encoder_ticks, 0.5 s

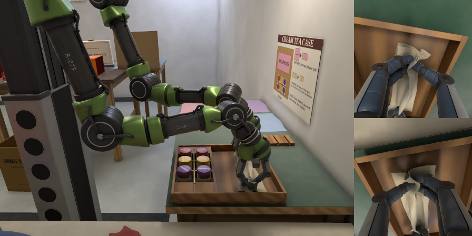R joints -10 5 92 -11 -58 -163, 565 -154 26, 0 0 -100, -100 7 0, 0, tips 0 -4 141, 12 8 144, -12 8 144. L joints -25 15 80 -20 -61 -148, 581 25 26, -2 0 -100, 100 6 -2, 0, tips 0 5 141, 12 -7 144, -12 -7 144. Torso joints 719. Base. Camera 390 -791 487, -7 93 -35, 100 5 -5
1934,2110,3093,1926,1384,190,0,0,-4,141,12,8,144,-12,8,144,1767,2217,2958,1823,1355,369,0,0,5,141,12,-7,144,-12,-7,144,719,0,0,2048

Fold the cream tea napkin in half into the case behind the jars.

1932,2101,3173,1932,1314,178,0,0,9,135,12,-3,140,-12,-4,139,1761,2204,3047,1832,1281,347,0,0,-7,135,12,3,139,-12,5,139,719,0,0,2048
